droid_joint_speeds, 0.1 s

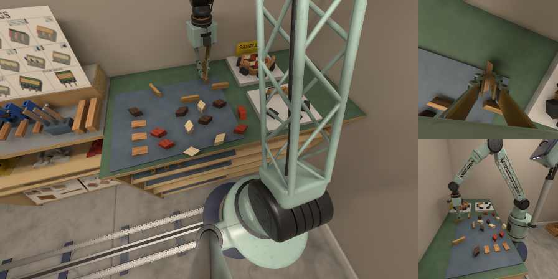R joints -3 33 106 0 41 -10, 765 40 55, 1 0 -100, 21 -98 0, 15. Torso joints 23. Base. Head -15 61. Camera 44 193 574, 47 -12 -87, -25 -97 0

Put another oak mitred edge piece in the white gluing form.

[0.00, -0.07, -0.03, 0.00, 0.09, 0.00, 0.94, 0.000, 0.000, 0.000, 0.00, 0.00, 0.00]
